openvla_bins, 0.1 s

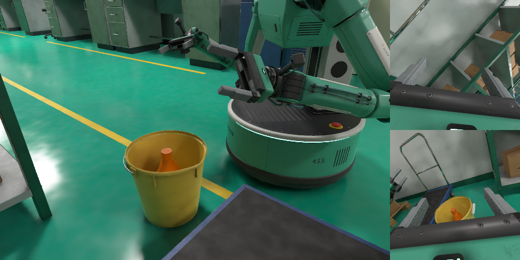R -92 -337 1096, -40 49 -77, -87 4 48, 110. L 51 -132 567, -87 -11 -47, -16 -86 48, 110. Camera 732, -3 -89 -46

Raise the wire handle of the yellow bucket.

128 128 128 128 128 128 255 116 129 140 117 131 119 255
